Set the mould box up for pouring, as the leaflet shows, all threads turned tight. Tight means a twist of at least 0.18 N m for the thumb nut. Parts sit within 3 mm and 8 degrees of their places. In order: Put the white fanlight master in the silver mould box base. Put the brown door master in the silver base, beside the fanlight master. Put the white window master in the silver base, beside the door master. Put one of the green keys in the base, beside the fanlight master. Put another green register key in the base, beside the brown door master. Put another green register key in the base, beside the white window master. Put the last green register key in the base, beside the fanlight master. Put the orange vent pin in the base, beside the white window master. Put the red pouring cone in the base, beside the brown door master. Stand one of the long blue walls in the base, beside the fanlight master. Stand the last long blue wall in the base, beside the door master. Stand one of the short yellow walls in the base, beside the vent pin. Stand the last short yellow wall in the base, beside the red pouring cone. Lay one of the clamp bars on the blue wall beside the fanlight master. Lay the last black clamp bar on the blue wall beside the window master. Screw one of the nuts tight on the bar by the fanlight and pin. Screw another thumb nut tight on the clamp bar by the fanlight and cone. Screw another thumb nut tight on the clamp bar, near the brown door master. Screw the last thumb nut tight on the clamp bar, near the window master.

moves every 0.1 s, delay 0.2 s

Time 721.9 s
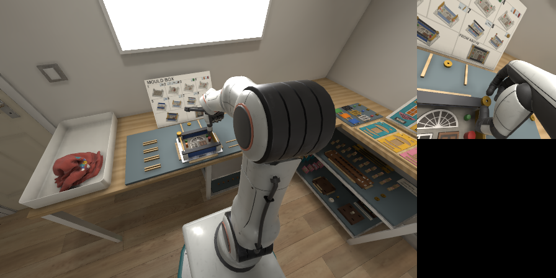C548 R502651407501600499499501600015t524541655i524593657m509561605r486557594l470556584e524536286

R501499500500486501500
R500499500500485501500
R500500500500485501500
R500499500500485501500
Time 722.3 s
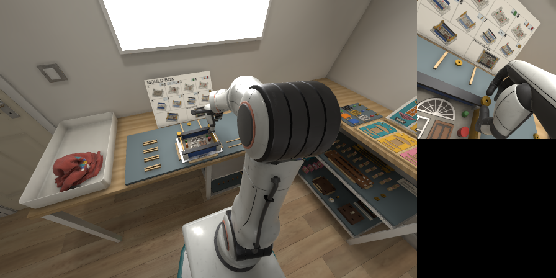C548 R502650407501600500480500598015t524541655i524593657m509561605r486557594l470556584e525536286

R500499501500485501500
R500499500500482501500
R500500500500479500500
R500499500500478501500
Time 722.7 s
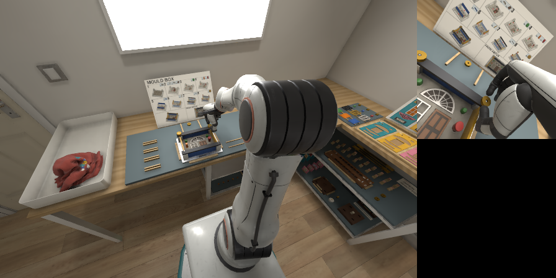C548 R503651408501600500458500591015t524541655i524593657m509561605r486557594l470556584e526537290

R500499500499477501500
R500499500499477501500
R499500500499470501500
R499500500499461501500
